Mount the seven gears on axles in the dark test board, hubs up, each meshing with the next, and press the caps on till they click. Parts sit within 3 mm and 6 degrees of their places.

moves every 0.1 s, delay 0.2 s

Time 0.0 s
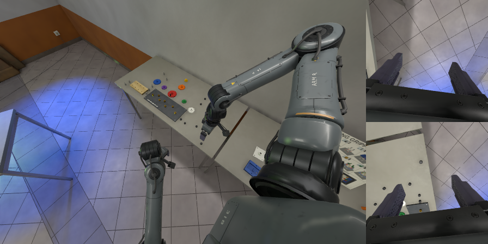C560 R537660321500600500436500423094e595547337 L471668282500600500436500423094e477643197 E450561

hold
R504504498
R511509495
R519514492
R524519490
R526522487e524517490
R529524485e510498494
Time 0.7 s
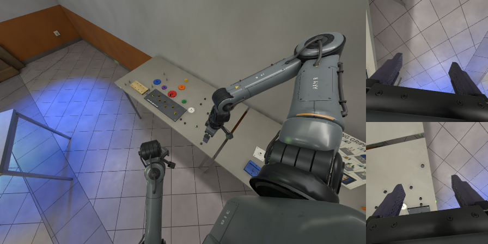C560 R546667317500600499436499423094e604555334 L471668282500600500436500423094e477643197 E450561

R532525486e502488497
R534527485
R536528484
R537528484
R537528484
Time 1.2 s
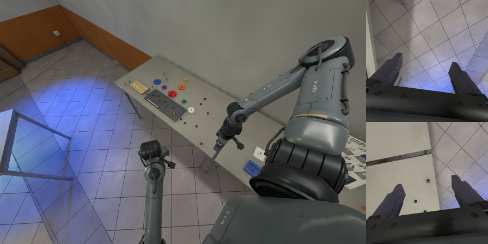C560 R563680310500600500436500423094e607553332 L471668282500600500436500423094e477643197 E450561

R536529484
R536529483
R536529483
R536528484
R534527484
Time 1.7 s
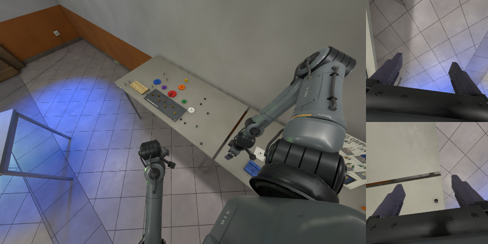C560 R583697301500600500436500423094e612561330 L471668282500600500436500423094e477643197 E450561

R532526485
R525520489
R516513492
R508506497
R503502499
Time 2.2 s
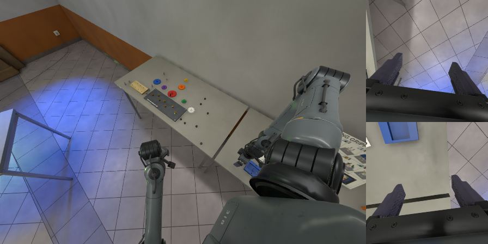C560 R599709294500600500436500423094e618571325 L471668282500600500436500423094e477643197 E450561

hold
hold
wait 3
L497503499500501501500
L491509497500502502500
L484515494501502504500
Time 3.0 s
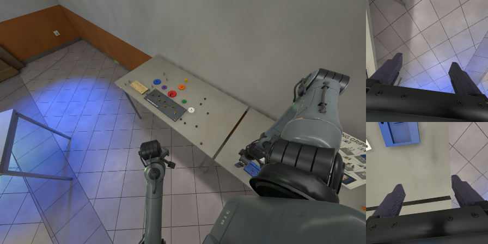C560 R599710294500600500436500423094e618572325 L470669282499600500435499424094e476643197 E450561

L477521490501504505500
L471526487501506506500
L466531484501507508500
L461534479501509509500
L457537474500511510500
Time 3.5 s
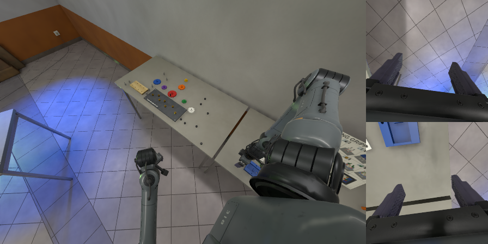C560 R599710294500600500436500423094e618572325 L457681276489599502429493430094e471646187 E450561

L455538469500513510500
L454538464500515510500
L454538459500517510500
L455536454499519509500e482493451
L458533449498521507500e479488450
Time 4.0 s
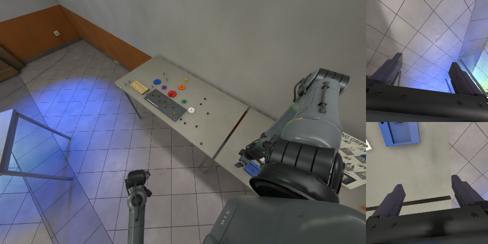C560 R599710294500600500436500423094e618572325 L429705255470595508414477454094e463647164 E450561

L460530445497522506500e480485449
L465526442497523504500e481481450
L470521440496523502500e482477452
L473517437496523500500e483473454
L479512436495523498500e483470457
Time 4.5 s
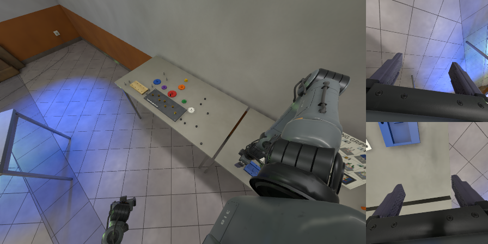C560 R599710294500600500436500423094e618572325 L409719222468593516405468496094e452637136 E450561

L483507435495522497500
L486502435494521496500
L489498435493519495500
L491494438493517494500
L493490442493515493500
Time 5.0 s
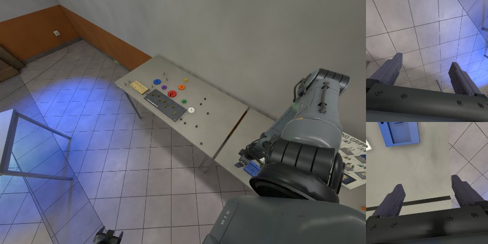C560 R599710294500600500436500423094e618572325 L402721189480597516409475534094e443618115 E450561

L494488445492513493500
L495487449492511494500
L495487456493509495500
L496487463494508495500
L497488470495506496500e496483494
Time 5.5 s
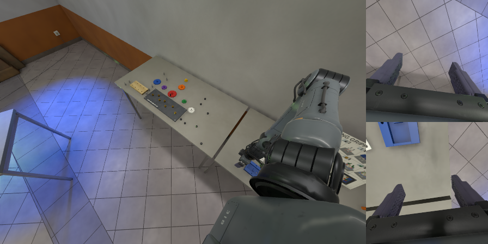C560 R599710294500600500436500423094e618572325 L399715160494600506419492557094e436600106 E450561

L498490477496504497500
L500493485497503497500
L499496493
hold
L500500499
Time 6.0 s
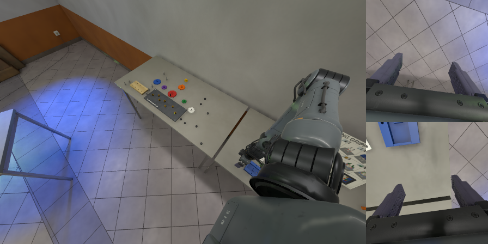C560 R599710294500600500436500423094e618572325 L398710149500600500423500564094e434593104 E450561

hold
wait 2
B502501497
B505503491
B509505485
B512507480
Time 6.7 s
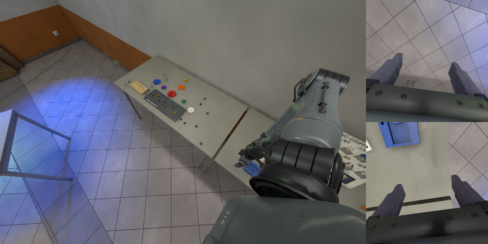C561 R595713296500600500435500424094e615575327 L391713154500600500424500565094e427596108 E450561

B516509475
B519510470
B522512464
B525514459
B528515454
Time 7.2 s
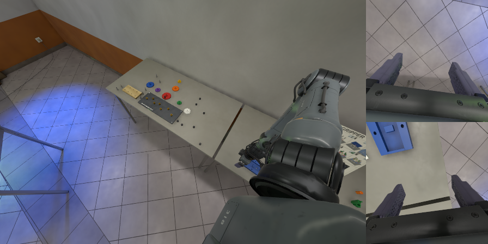C560 R597712296500600500433500425094e618574326 L391712158500600500425500567094e425595112 E450561

B531516450
B534517445
B537519441
B539520437
B542521434
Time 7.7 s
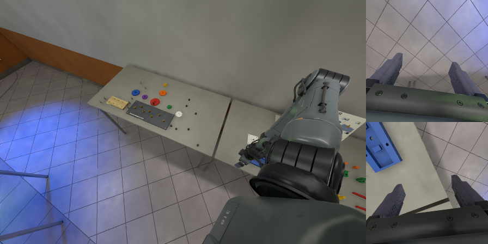C560 R597714294500600500430500429094e618576325 L383714166500600500429500570094e421597115 E450561

B544522431
B545522428
B547523425
B549524422
B549524421
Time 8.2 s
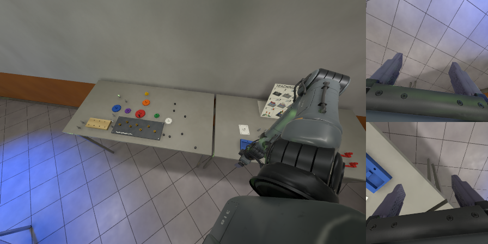C561 R597715291500600500431500427094e618577321 L386715160500600500428500569094e419598113 E450561

B550524419
B551525418
B552525418
B553525417
B553525417
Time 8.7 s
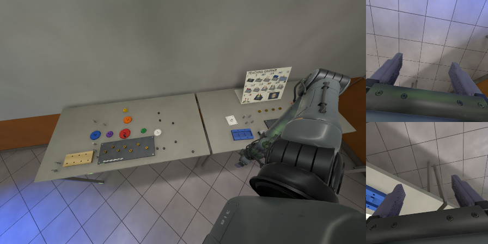C561 R599712292500600500431500427094e621574322 L388712160500600500427500569094e422595113 E450561

B552525417
B551525418
B550525419
B549524421
B549524423
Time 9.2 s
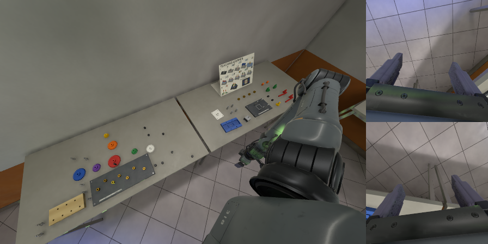C561 R597712290500600500429500430094e619574322 L382712165500600500430500571094e420595114 E450561

B547523425
B545522428
B543522430
B542521433
B539520437
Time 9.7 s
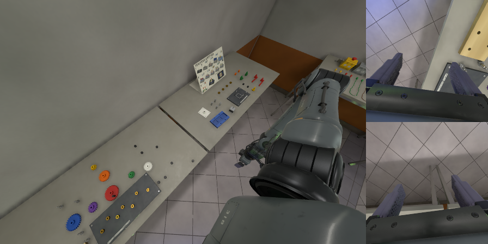C561 R597717294500600500432500427094e617579324 L387717160500600500427500568094e421601113 E450561

B536519442
B534517446
B532516450
B528515454
B525514459
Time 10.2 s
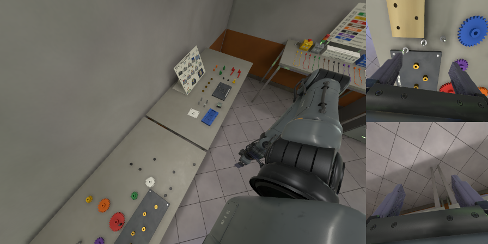C560 R596713293500600500432500427094e617575324 L386713161500600500427500568094e423596112 E450561

B522512464
B519510469
B515508474
B512507480
B508505486
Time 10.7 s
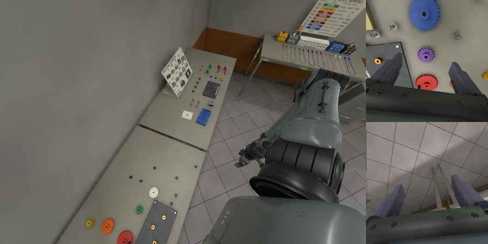C561 R597714295500600500434500425094e617576326 L392714156500600500425500566094e428597109 E450561

B503502491
hold
hold
hold
hold
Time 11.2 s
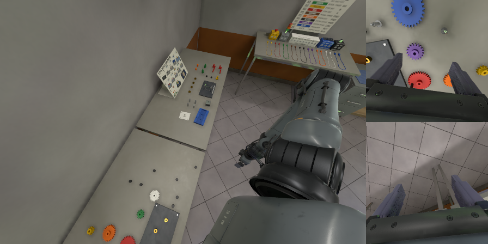C561 R597712296500600500436500423094e617575327 L396713151500600500423500564094e432596106 E450561

hold
E501500
E513501
E534503
E562505
E591507
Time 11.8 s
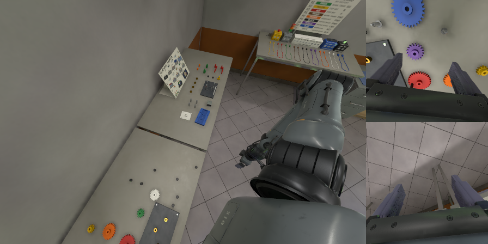C561 R598712294500600500435500424094e618575325 L394712152500600500424500565094e430596107 E455561

E617509
E638511
E653512
E662512
E664513
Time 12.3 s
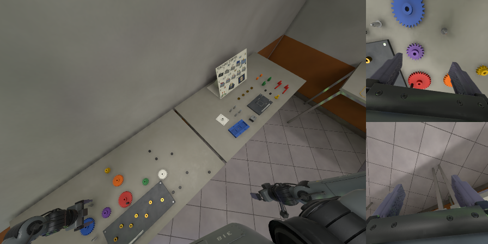C563 R617713237500600500406500466094e649576254 L369713213500600500466500594094e378597156 E490564

E659512
E647511
E628510
E604508
E575506
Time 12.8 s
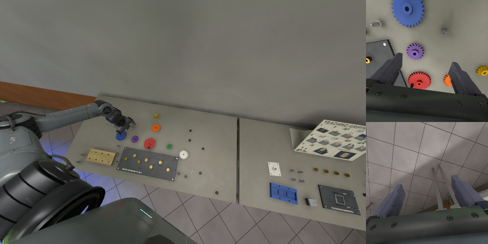C567 R577711150500600500414500551094e611573136 L402711326500600500551500586094e363594283 E542568

E545504
hold
hold
hold
hold
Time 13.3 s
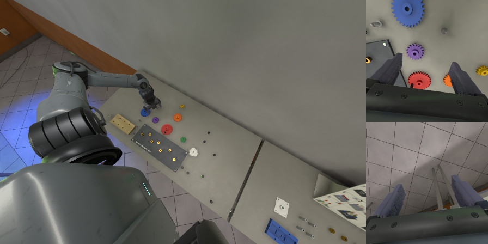C569 R540711128500600500440500580094e566573102 L446711359500600500580500560094e394595334 E554569

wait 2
L500503509500500500460
L501507520500500500460
L502511530500500500460
L502515535500500500460
L501517525500500500460
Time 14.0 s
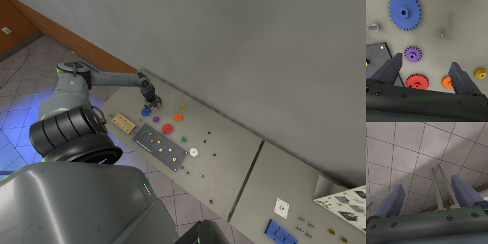C569 R539711128500600500441500581094e564573102 L448714367500600500581500559075e398600335 E554569

L501515512500500500465
L500510504
hold
hold
hold
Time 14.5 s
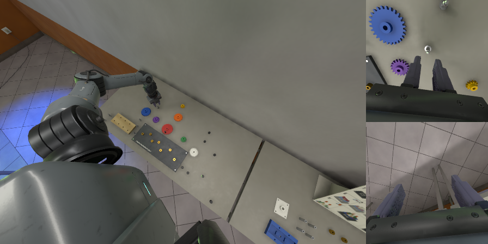C569 R539711128500600500441500581094e564573102 L448721375500600499581500559026e404607334 E554569

L499507501
L499516501
L500523501
L499526502501500500500
L499522501
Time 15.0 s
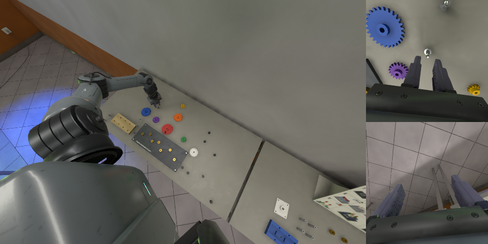C569 R539711128500600500441500581094e564574102 L448727375500600499581500559026e408611333 E554569

L500516500
L500509500
hold
hold
L500500500500500500474
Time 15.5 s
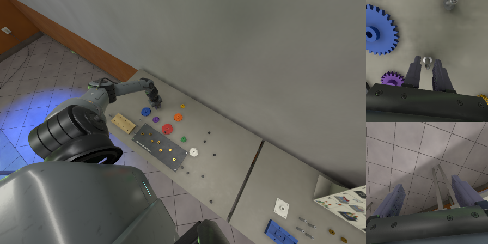C569 R539711128500600500441500581094e564573102 L447734375500600500581500559026e412616332 E554569

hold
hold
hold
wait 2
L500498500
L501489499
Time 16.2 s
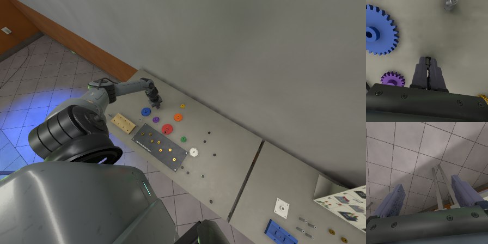C569 R539711128500600500441500581094e564573102 L447735375500600500581500559009e412616332 E554569

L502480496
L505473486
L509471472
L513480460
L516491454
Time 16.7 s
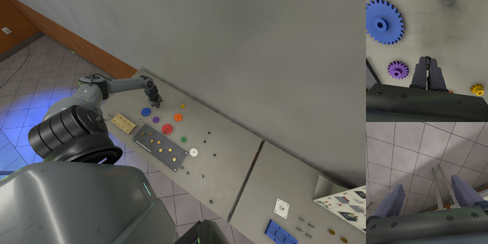C569 R539711128500600500441500581094e564574102 L451722366500600501581500559010e403608333 E554569

L518497451
L518499451
L518501451
L518501451
L518500451
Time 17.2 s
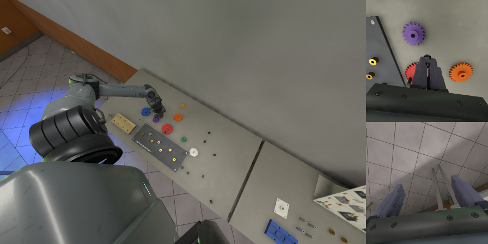C569 R539711128500600500441500581094e564574102 L460721342500600501581500559009e399609330 E554569

L517500452
L517500452
L518500451
L518500451
L518500451
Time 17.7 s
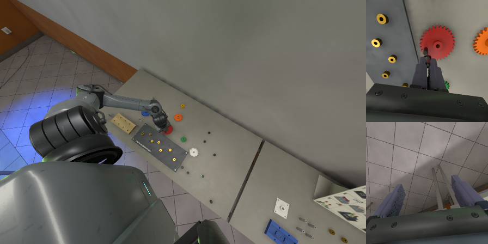C569 R539711128500600500441500581094e564574102 L470721315500600500581500559009e401619323 E554569

L518500451
L518501452
L517501452
L517500452
L516502454
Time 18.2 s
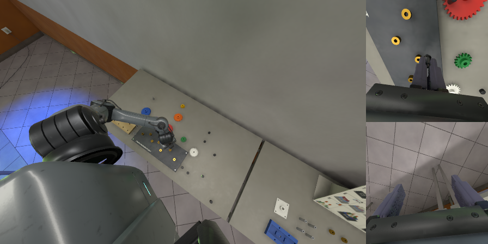C569 R539711128500600500441500581094e564574102 L480721287500600500581500559009e408632312 E554569

L515504459
L511506470
L506508482
L502508493
L500506498
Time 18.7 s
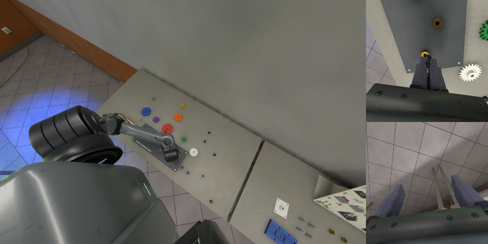C569 R539711128500600500441500581094e564573102 L487724268500600501581500559009e416641302 E554569

L500503500
hold
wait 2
L499501500
L499504499
L499505499
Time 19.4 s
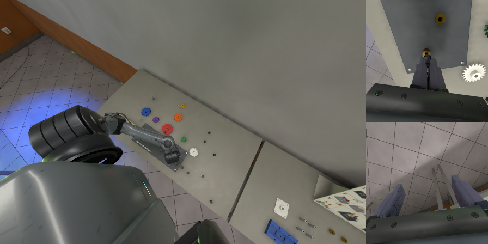C569 R539711128500600500441500581094e564573102 L487726267500600500581500559009e416640303 E554569

L500505499
L500505500
L500506500
L501506500
L501505500
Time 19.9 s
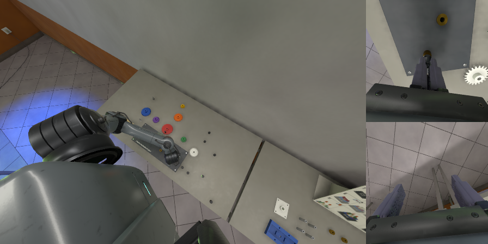C569 R539711128500600500441500581094e564573102 L487729267500600500581500559009e417640305 E554569

L500505499
L501505499
L501506499
L501500499
hold
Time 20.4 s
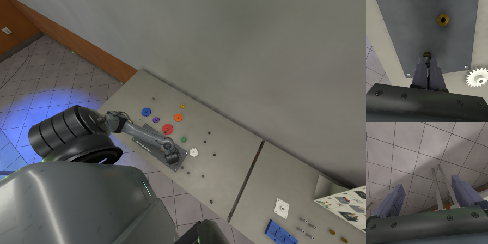C569 R539712128500600500441500581094e564574102 L487730267500600501581500559009e418640305 E554569

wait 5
L501499499
L501498499500500500500
L501499499
L501501499500500500500
L501503499
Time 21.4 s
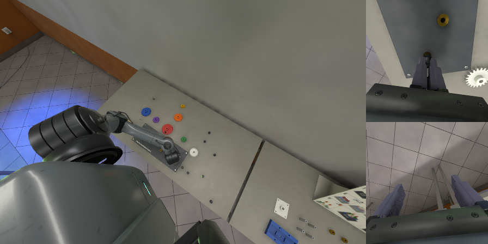C569 R539711128500600500441500581094e564573102 L486730267499600501581500559009e418640305 E554569

L501504499500500500500
L501504499
hold
L501500499
hold
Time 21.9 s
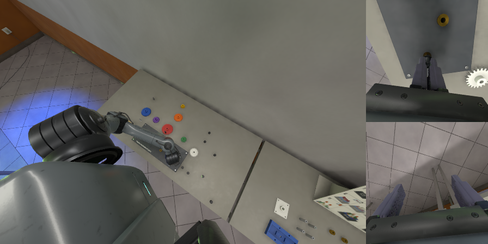C569 R539712128500600500441500581094e564574102 L487730267499600501581500559009e419641304 E554569

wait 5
L501501499
L501502499
hold
hold
hold
L500502499
L500502500
hold
hold
hold
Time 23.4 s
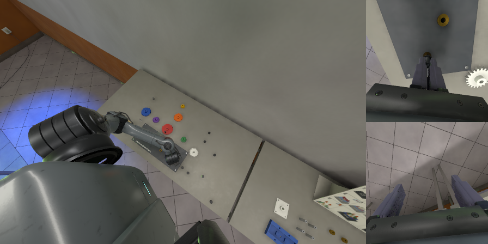C569 R539711128500600500441500581094e564574102 L486730267499600501581500559009e418640305 E554569

L500503499
L499503500
L499502500
L500502500
L501502501
L501503500
hold
L501502499
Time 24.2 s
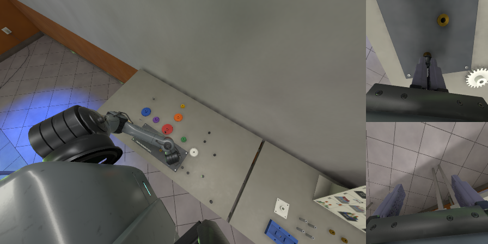C569 R539711128500600500441500581094e564573102 L487730267499600501581500559009e418640304 E554569

L502502499
L501502498
hold
L500502498
L499502497
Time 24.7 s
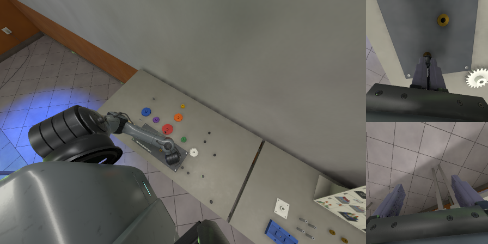C569 R539712128500600500441500581094e564574102 L487730267499600502581500559009e419641304 E554569

L499502498
hold
L498502499
L498503499
L498503500
L498503501
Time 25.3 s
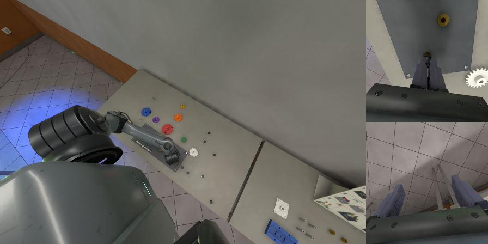C569 R539711128500600500441500581094e564573102 L486730267500600501581500559009e418640305 E554569

L499503501
L499503502
L500503502
L501503502
L501502502
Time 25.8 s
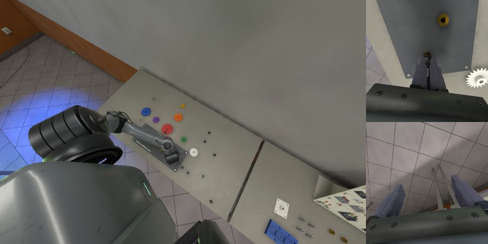C569 R539711128500600500441500581094e564573102 L486730267499600501581500559009e418640305 E554569

L502502502
L503502502
L504502501
L504502500
hold
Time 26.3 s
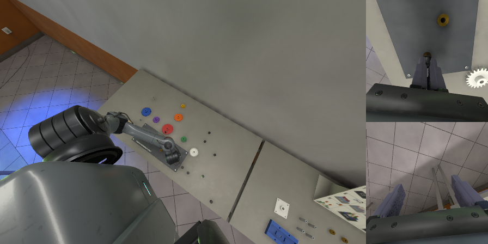C569 R539711128500600500441500581094e564573102 L487730267498600501581501559009e419641304 E554569

L504502499
L505501498
L504501497
L503501496
hold
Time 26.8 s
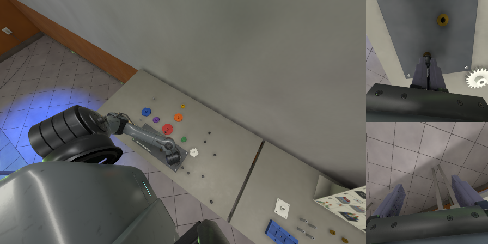C569 R539712128500600500441500581094e564573102 L487730267498600502581500559009e419641303 E554569

L502502496
L501502496
L500502495
L499502496
L498502496
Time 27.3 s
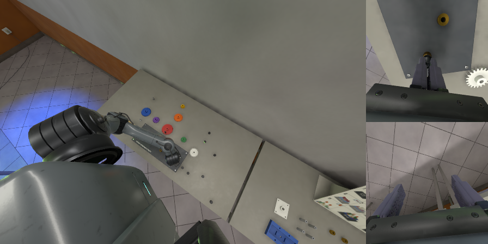C569 R539712128500600500441500581094e564574102 L487730267499600502581500559009e419641304 E554569

L497502496
L496502497
L495503498
hold
L495503500
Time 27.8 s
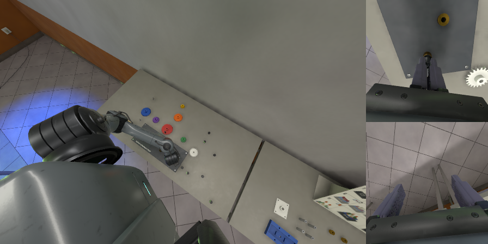C569 R539711128500600500441500581094e564573102 L486730267500600502581499559009e418640305 E554569

L494503501
L494504501
L494504502
L495504503
L496504504
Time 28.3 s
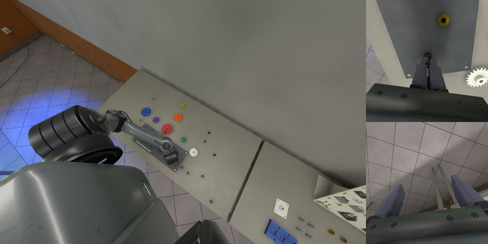C569 R539711128500600500441500581094e564574102 L486730267500600501581499559009e417639306 E554569

hold
L497503505
L498503505
L499503505
L500503506
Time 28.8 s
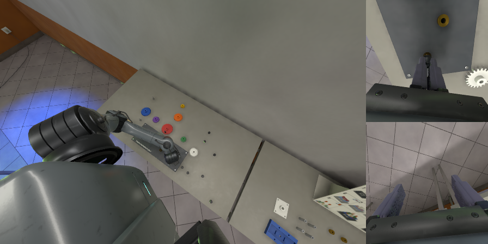C569 R539711128500600500441500581094e564574102 L486730268500600500581500559009e418640306 E554569

L501503506
L502503505
L503503505
L504502504
L505502504
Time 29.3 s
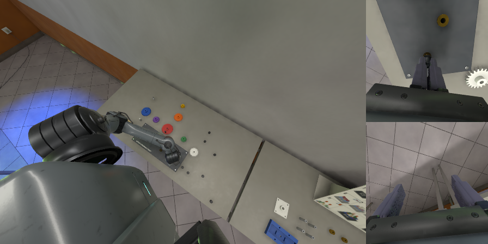C569 R539711128500600500441500581094e564573102 L487730268499600500581501559009e418640304 E554569

L506502503
L506501502
L506501501
L507501500
L507501499
